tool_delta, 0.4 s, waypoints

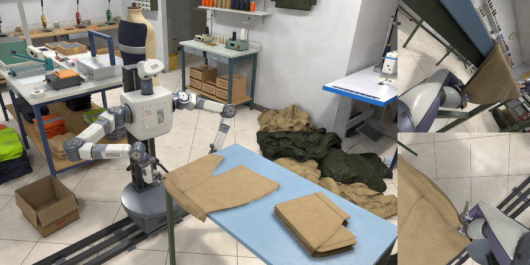R -189 984 1367, 67 56 48, -29 80 -52, 0, tips 16 41 126, 23 53 127, 4 49 125, -13 47 122, -28 49 110. L 27 1130 1626, -73 8 -68, -69 0 73, 0, tips 16 -40 125, 23 -53 126, 3 -45 125, -13 -47 121, -27 -49 109. Base. Camera 1725, 0 46 89, 100 0 0

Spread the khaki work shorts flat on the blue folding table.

R500499499t504539479i495476489m501490495r500501500 L539531493500512493501t503463481i496521490m503508495r500500500l500500500 B500500500
